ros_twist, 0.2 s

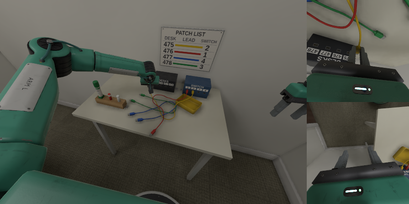R 500 -417 205, 0 1 -100, 0 100 1, 60. L 760 152 66, 49 5 -87, -11 99 0, 12. Camera 136 14 531, 71 14 -69, 19 -98 0

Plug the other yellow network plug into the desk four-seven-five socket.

right_twist: {linear: {x: 0.000, y: 0.000, z: 0.000}, angular: {x: 0.00, y: 0.00, z: 0.00}}
right_gripper: {position: 0.060}
left_twist: {linear: {x: 0.016, y: -0.050, z: -0.005}, angular: {x: -0.02, y: -0.04, z: -0.64}}
left_gripper: {position: 0.000}
